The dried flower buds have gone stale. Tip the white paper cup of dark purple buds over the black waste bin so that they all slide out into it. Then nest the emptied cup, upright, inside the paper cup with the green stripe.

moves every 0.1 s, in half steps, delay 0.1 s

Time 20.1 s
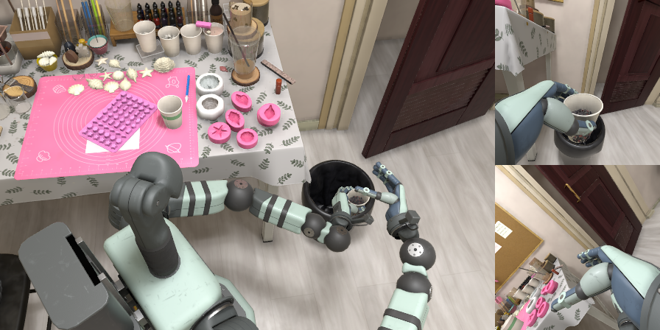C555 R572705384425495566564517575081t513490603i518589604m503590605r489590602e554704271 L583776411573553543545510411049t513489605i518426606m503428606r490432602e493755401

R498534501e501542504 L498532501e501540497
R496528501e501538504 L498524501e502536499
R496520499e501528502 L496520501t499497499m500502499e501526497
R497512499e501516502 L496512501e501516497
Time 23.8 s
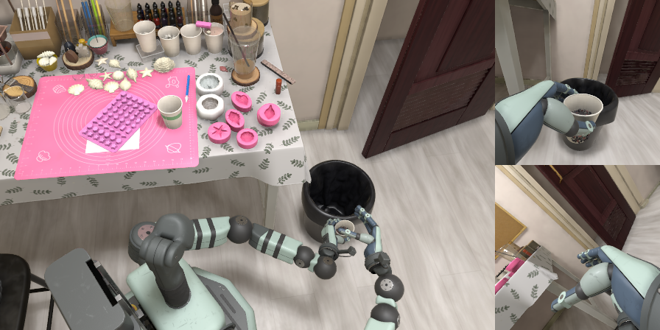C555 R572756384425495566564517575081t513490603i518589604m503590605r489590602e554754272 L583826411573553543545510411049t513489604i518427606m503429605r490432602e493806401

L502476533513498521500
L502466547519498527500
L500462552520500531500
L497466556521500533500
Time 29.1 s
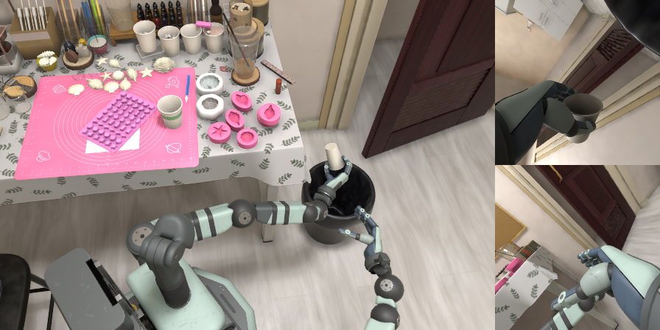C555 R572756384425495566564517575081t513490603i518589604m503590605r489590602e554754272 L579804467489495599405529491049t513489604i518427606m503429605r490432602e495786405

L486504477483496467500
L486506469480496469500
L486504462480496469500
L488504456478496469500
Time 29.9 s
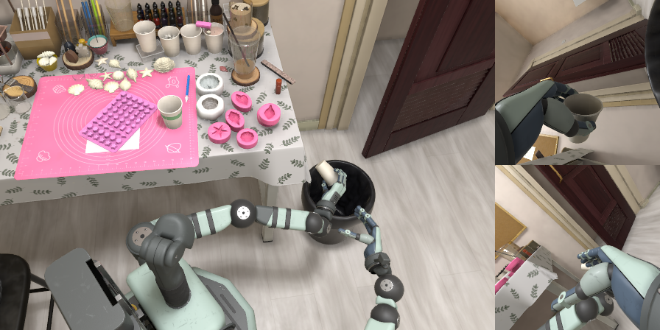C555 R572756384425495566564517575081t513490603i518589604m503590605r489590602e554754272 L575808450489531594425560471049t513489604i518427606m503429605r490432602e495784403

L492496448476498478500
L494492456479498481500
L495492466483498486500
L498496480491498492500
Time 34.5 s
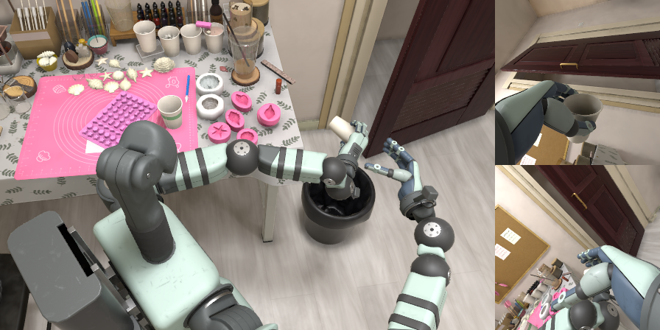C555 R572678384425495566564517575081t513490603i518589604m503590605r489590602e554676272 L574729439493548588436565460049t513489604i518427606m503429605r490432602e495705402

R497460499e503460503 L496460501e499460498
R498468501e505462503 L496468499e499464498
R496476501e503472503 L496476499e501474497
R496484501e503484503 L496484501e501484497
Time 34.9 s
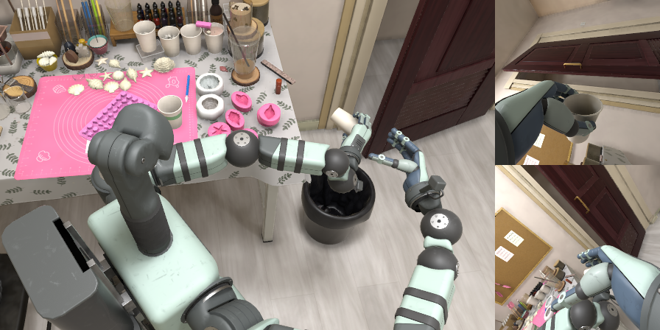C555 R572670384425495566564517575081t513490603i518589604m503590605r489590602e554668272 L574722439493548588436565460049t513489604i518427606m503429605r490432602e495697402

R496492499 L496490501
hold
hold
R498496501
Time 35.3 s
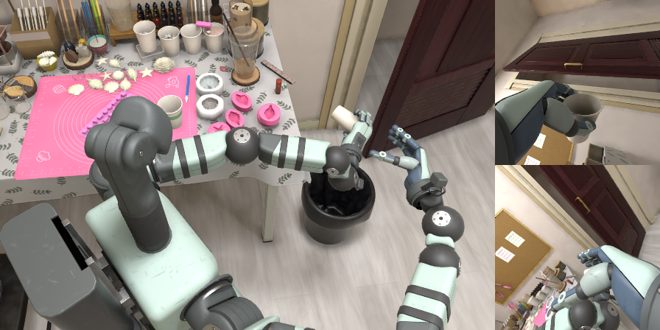C555 R572669384425495566564517575081t513490603i518589604m503590605r489590602e554667271 L574721439493548588436565460049t513489604i518427606m503429605r490432602e495696402

hold
hold
L492494513492504494500
L482486531481510487500
L470480545475514481500
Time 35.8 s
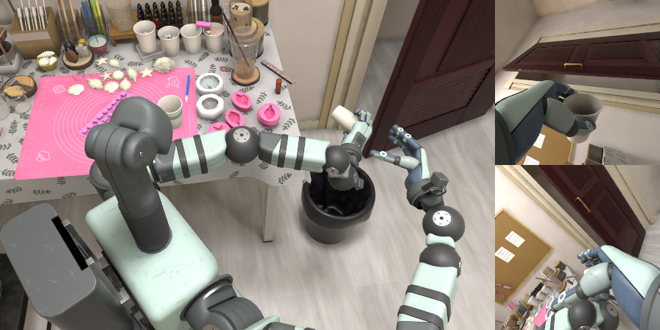C555 R572669383425495566564517575081t513490603i518589604m503590605r489590602e554667271 L573720441497551586437565459049t513489604i518427606m503429605r490432602e493695408

L462478546472516479500
L455476544472516477500
L452474540470516478500
L444472536470516478500
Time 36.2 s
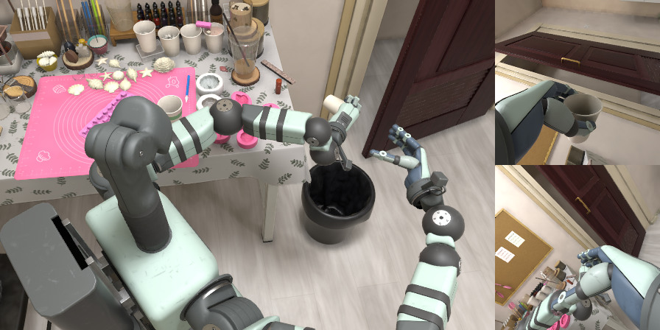C555 R572669384425495566564517575081t513490603i518589604m503590605r489590602e554667271 L567716450515566573442566453049t513489604i518427606m503429605r490432602e480691428

L437468533470516478500
L430466531470514478500
L423464529469514476500e396504569
L417464524470514478500e391510560
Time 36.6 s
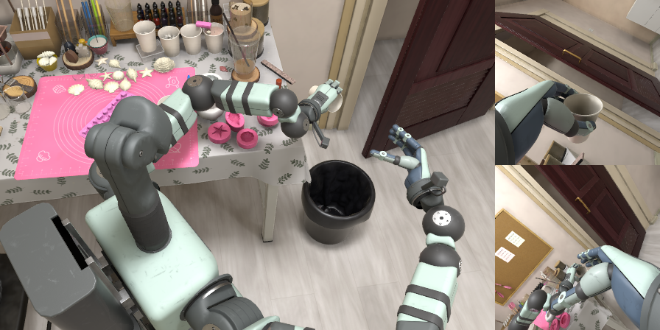C555 R572669384425495565564517575081t513490603i518589604m503590605r489590602e554667271 L554710457534576555446564445049t513489604i518427606m503429605r490432602e460690444

L412464521470512478500
L405460519468512479500
L401462519466512479500
L394462517467510481500
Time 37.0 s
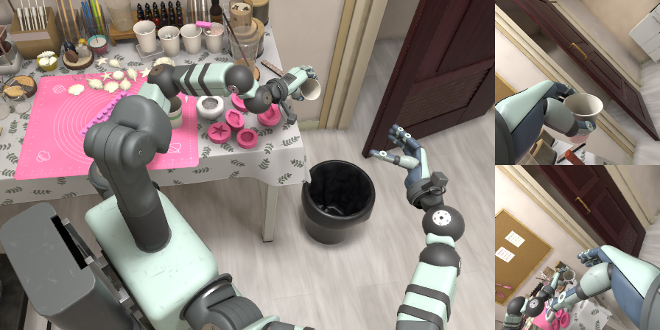C555 R572669384425495565564517575081t513490603i518589604m503590605r489590602e554667271 L536703460551579533451559436049t513489604i518427606m503429605r490432602e435691453

L390466516467508481500
R497498499 L386466511467508481500e367514492
L385470507465506484500e367508477
L386472505466504486500e366500463
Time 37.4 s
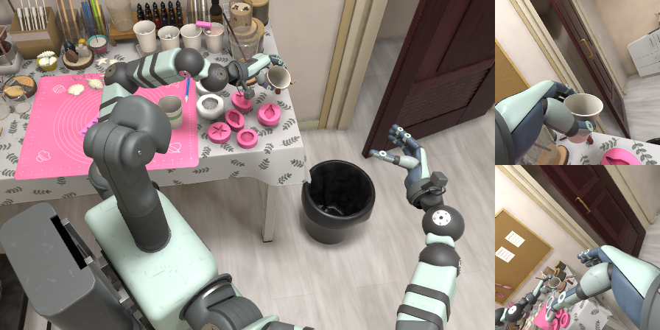C555 R572669384425495566564517575081t513490603i518589604m503590605r489590602e554667271 L513696463564576510454549426049t513489604i518427606m503429605r490432602e406693451

L387474500466504486500
L386480496467504487500
L384480493469502487500
L383484489469500489500
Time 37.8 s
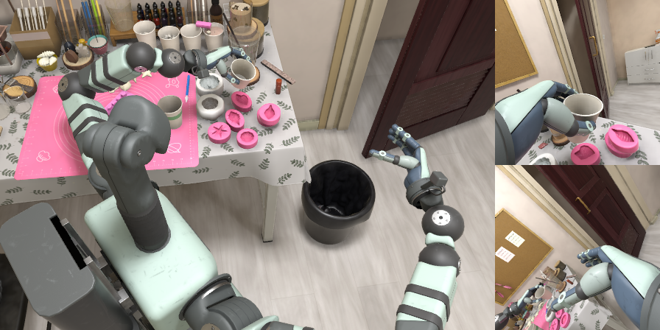C555 R572669384425495566564517575081t513490603i518589604m503590605r489590602e554667272 L490691462571569491456534417049t513489604i518427606m503429605r490432602e380694439

L384488484472500490500
L385494482474502489500
L386502479474502489500
L395510479477500493500
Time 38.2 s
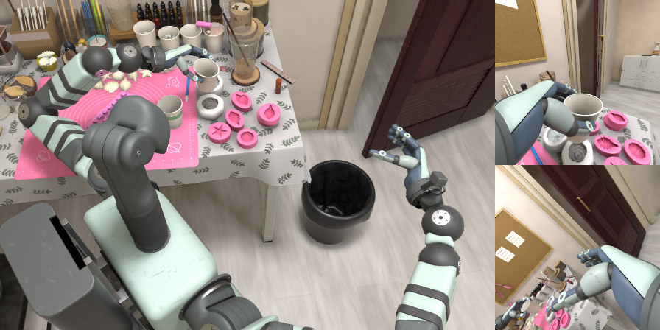C555 R572669384425495565564517575081t513490603i518589604m503590605r489590602e554667272 L465689459577560477458521412049t513489604i518427606m503429605r490432602e362699419

L405514480482498495500
L425516482488500495500
L443514485492500496500
L465510490495500497500
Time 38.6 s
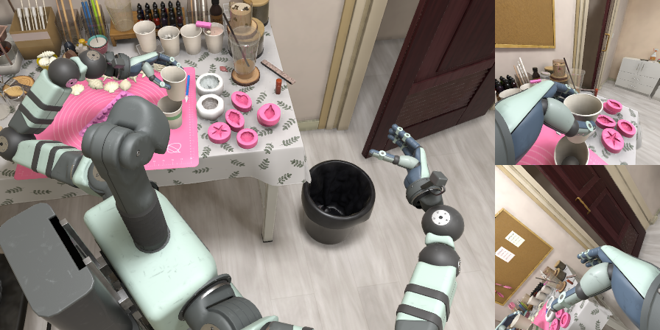C555 R572669384425495566564517575081t513490603i518589604m503590605r489590602e554667272 L447692455579553471459512410049t513489604i518427606m503429605r490432602e355705404

hold
hold
hold
hold
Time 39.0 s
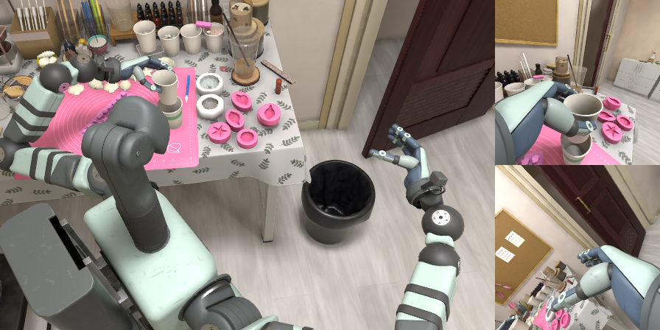C555 R572669384425495566564517575081t513490603i518589604m503590605r489590602e554667272 L444693454580552470459511409049t513489604i518427606m503429605r490432602e355706403

hold
L497514499
L498530501499500498500
L498536501
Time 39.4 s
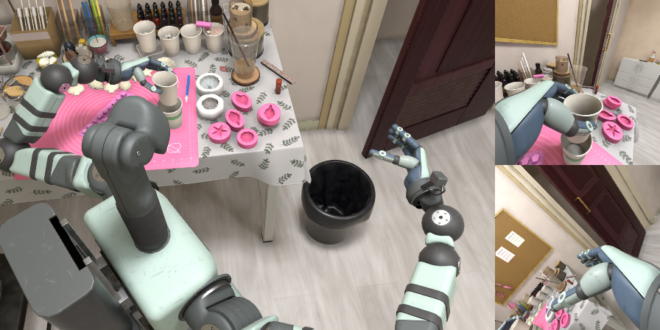C555 R572669384425495566564517575081t513490603i518589604m503590605r489590602e554667272 L444696454580552470459511409049t513489604i518427606m503429605r490432602e355707401

L497534499
L499530498
L499528498
L499524498
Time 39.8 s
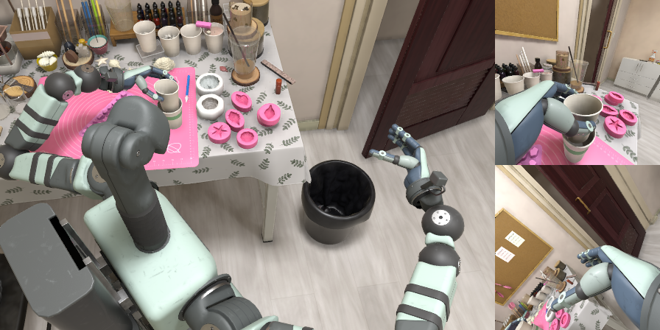C555 R572669384425495566564517575081t513490603i518589604m503590605r489590602e554667272 L444703454580552470459511409049t513489604i518427606m503429605r490432602e354710399

L499522498
L499518498
L499514498
hold
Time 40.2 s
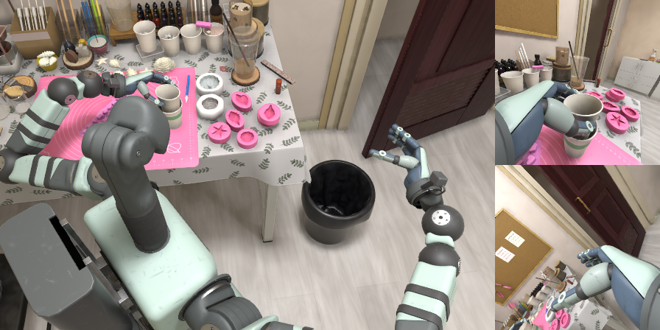C555 R572669384425495566564517575081t513490603i518589604m503590605r489590602e554667272 L444707454580552470459511409049t513489604i518427606m503429605r490432602e354711397

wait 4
L499500498
hold
hold
hold
Lt500498500i500501500m500501500
Lt499500500i500501500m500501500
Lt500501500i500499500m500499500r500499500
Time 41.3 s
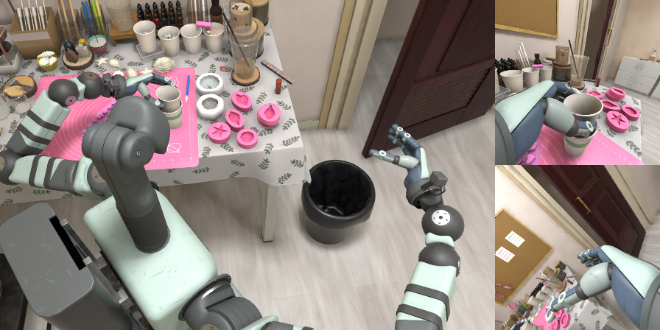C555 R572669384425495566564517575081t513490603i518589604m503590605r489590602e554667272 L444707454580552470459511409049t513489604i518427606m503429605r490432602e354712397

hold
Lt500501500i500498500m500498500r500498500
Lt500501500i500498500m500498500r500498500
Lt500505500i500495500m500495500r500494500
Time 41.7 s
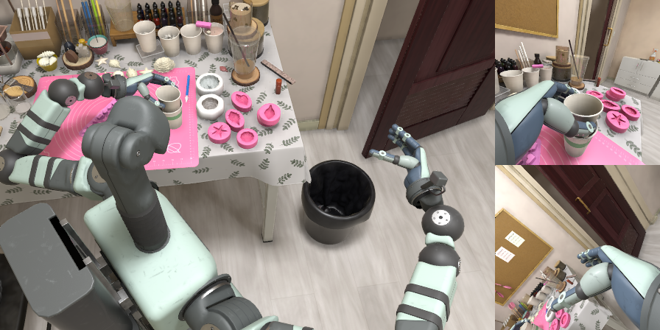C555 R572669384425495566564517575081t513490603i518589604m503590605r489590602e554667272 L444707454580552470459511409053t513491604i518425606m503427605r490430602e354712397

Lt500511500i500493500m500492500r500489500
Lt500513500i500489499m500490500r500487500
Lt500513499i500491498m500490500r500488500
Lr500492500
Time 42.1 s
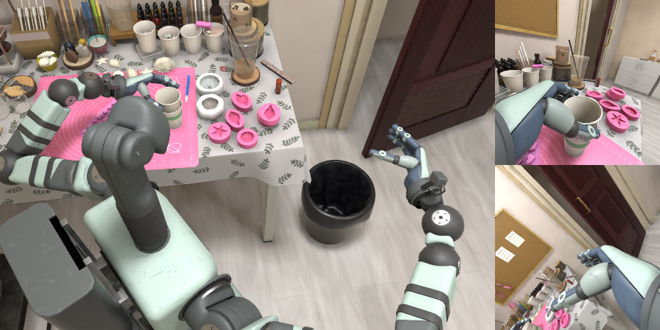C555 R572669384425495566564517575081t513490603i518589604m503590605r489590602e554667272 L444707454580552470459511409078t512505604i518413605m503416605r490416602e354712397

Lt500504500
hold
hold
hold
Li500501501
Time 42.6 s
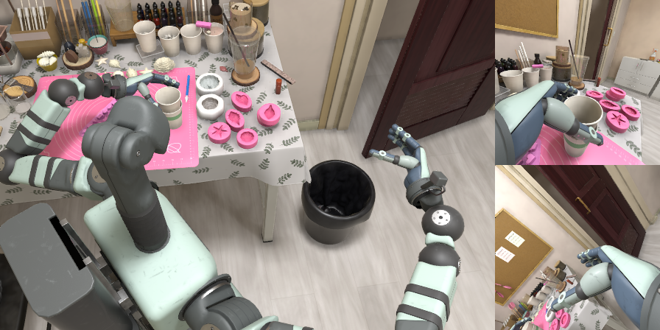C555 R572669384425495566564517575081t513490603i518589604m503590605r489590602e554667272 L444707454580552470459511409081t512509604i518411604m503413605r490412602e354712397

hold
hold
L488492502
L469482508
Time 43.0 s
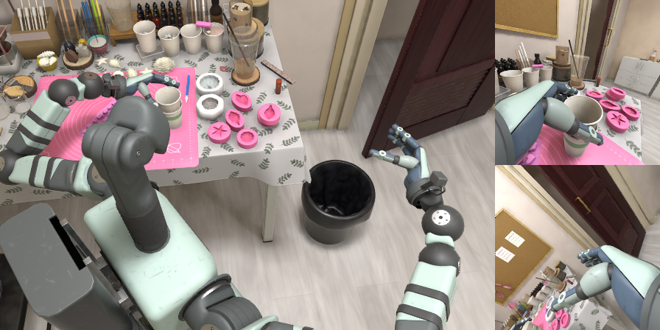C555 R572669384425495566564517575081t513490603i518589604m503590605r489590602e554667272 L444707454580552470459511409081t512509604i518412605m503413605r490412602e354711397

L452468515
L443454520
L447444519
L455440516
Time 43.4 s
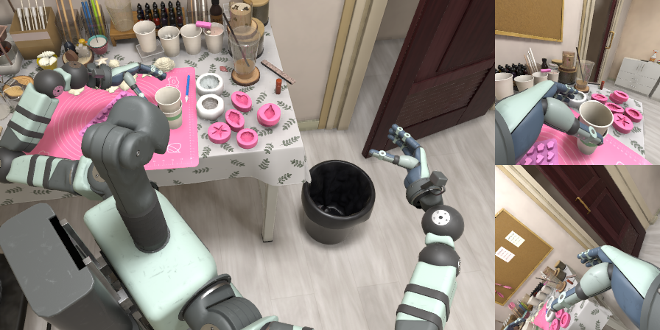C555 R572669384425495566564517575081t513490603i518589604m503590605r489590602e554667272 L433698458580552470460511409081t512509604i518412605m503413605r490412602e353707397

L469454510
L487476504
hold
hold
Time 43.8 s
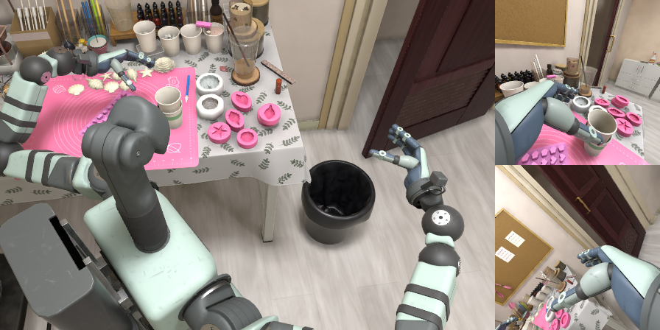C555 R572669384425495566564517575081t513490603i518589604m503590605r489590602e554667272 L429692460580552470459511409081t512509604i518412605m503413605r490412602e353703398

hold
hold
hold
hold
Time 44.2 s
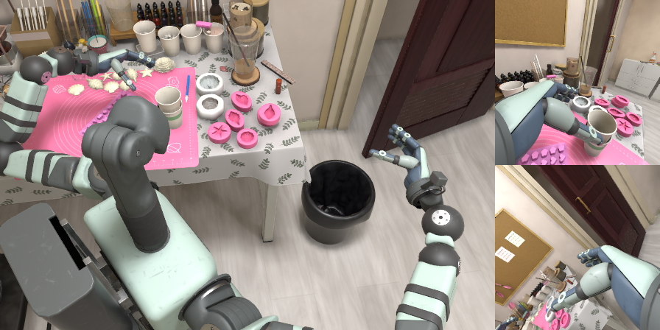C555 R572669384425495566564517575081t513490603i518589604m503590605r489590602e554667272 L429692460580552470459511409081t512509604i518412605m503413605r490412602e353703398

hold
hold
hold
hold
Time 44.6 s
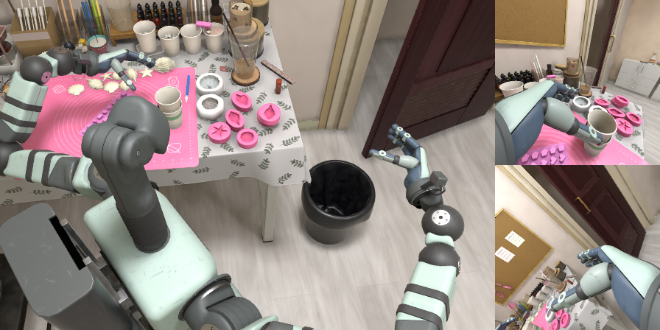C555 R572669384425495566564517575081t513490603i518589604m503590605r489590602e554667272 L429692460580552470459511409081t512509604i518412605m503413605r490412602e353703398

done
